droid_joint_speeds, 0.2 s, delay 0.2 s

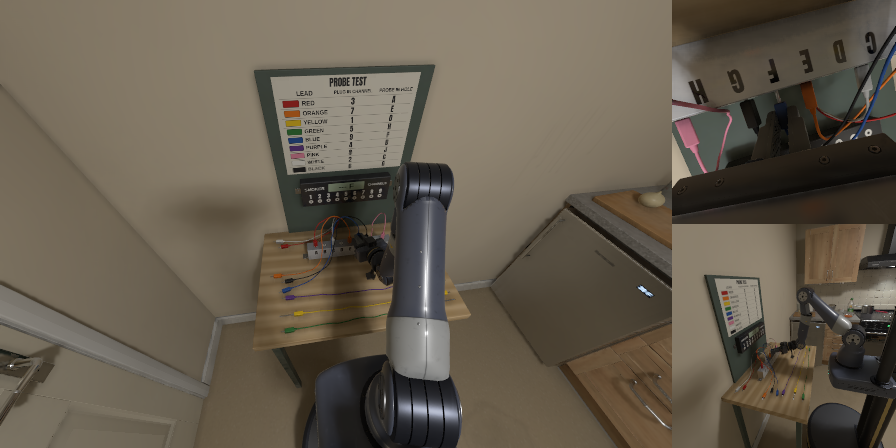R joints 14 58 111 152 64 6, 586 -29 953, 93 21 -29, -22 98 1, 12. Torso joints 582. Base. Head -8 45. Camera 20 142 1610, 70 -10 -71, -14 -99 0

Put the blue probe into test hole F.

[0.01, 0.04, -0.02, -0.01, 0.02, -0.01, 1.00, 0.000, 0.000, 0.000, 0.00, 0.00, 0.00]
